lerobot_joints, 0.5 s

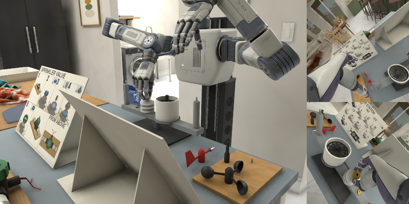R joints 109 18 -104 113 -113 65 -100, 481 59 142, -1 1 -100, 91 41 -1, 23, tips 15 28 123, 24 66 125, 6 66 125, -10 40 65, -21 39 58. L joints 84 52 -34 110 71 -115 41, 502 291 347, 0 0 -100, -100 0 0, 96, tips 15 12 123, 21 -106 124, 4 -106 125, -13 -107 122, -28 -104 102. Torso joints 604. Camera 1124 820 417, -63 -72 -29, -74 67 -3
{"right_j1.pos": 109.4, "right_j2.pos": 17.9, "right_j3.pos": -103.7, "right_j4.pos": 113.4, "right_j5.pos": -112.9, "right_j6.pos": 65.0, "right_j7.pos": -99.6, "right_grip.pos": 24, "right_thumb_x.pos": 14.9, "right_thumb_y.pos": 27.6, "right_thumb_z.pos": 123.5, "right_index_x.pos": 23.6, "right_index_y.pos": 65.6, "right_index_z.pos": 124.8, "right_middle_x.pos": 6.2, "right_middle_y.pos": 65.9, "right_middle_z.pos": 125.5, "right_ring_x.pos": -9.5, "right_ring_y.pos": 39.7, "right_ring_z.pos": 64.7, "right_little_x.pos": -21.2, "right_little_y.pos": 39.4, "right_little_z.pos": 57.9, "left_j1.pos": 84.0, "left_j2.pos": 51.7, "left_j3.pos": -34.5, "left_j4.pos": 109.8, "left_j5.pos": 70.9, "left_j6.pos": -115.2, "left_j7.pos": 41.2, "left_grip.pos": 100, "left_thumb_x.pos": 15.0, "left_thumb_y.pos": 12.0, "left_thumb_z.pos": 123.1, "left_index_x.pos": 21.1, "left_index_y.pos": -105.7, "left_index_z.pos": 124.2, "left_middle_x.pos": 4.0, "left_middle_y.pos": -106.2, "left_middle_z.pos": 125.3, "left_ring_x.pos": -12.6, "left_ring_y.pos": -106.9, "left_ring_z.pos": 121.5, "left_little_x.pos": -28.2, "left_little_y.pos": -104.4, "left_little_z.pos": 102.2, "t1.pos": 604.3}

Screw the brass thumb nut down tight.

{"right_j1.pos": 109.9, "right_j2.pos": -0.1, "right_j3.pos": -103.1, "right_j4.pos": 99.1, "right_j5.pos": -100.0, "right_j6.pos": 98.9, "right_j7.pos": -49.4, "right_grip.pos": 8, "right_thumb_x.pos": 15.6, "right_thumb_y.pos": 33.6, "right_thumb_z.pos": 122.2, "right_index_x.pos": 23.1, "right_index_y.pos": 62.9, "right_index_z.pos": 124.0, "right_middle_x.pos": 6.5, "right_middle_y.pos": 61.6, "right_middle_z.pos": 123.7, "right_ring_x.pos": -9.5, "right_ring_y.pos": 39.7, "right_ring_z.pos": 60.6, "right_little_x.pos": -21.0, "right_little_y.pos": 39.8, "right_little_z.pos": 54.4, "left_j1.pos": 84.1, "left_j2.pos": 51.6, "left_j3.pos": -34.5, "left_j4.pos": 109.9, "left_j5.pos": 70.9, "left_j6.pos": -115.3, "left_j7.pos": 41.3, "left_grip.pos": 100, "left_thumb_x.pos": 15.0, "left_thumb_y.pos": 12.0, "left_thumb_z.pos": 123.1, "left_index_x.pos": 21.1, "left_index_y.pos": -105.7, "left_index_z.pos": 124.2, "left_middle_x.pos": 4.0, "left_middle_y.pos": -106.2, "left_middle_z.pos": 125.3, "left_ring_x.pos": -12.6, "left_ring_y.pos": -106.9, "left_ring_z.pos": 121.5, "left_little_x.pos": -28.2, "left_little_y.pos": -104.4, "left_little_z.pos": 102.2, "t1.pos": 604.3}
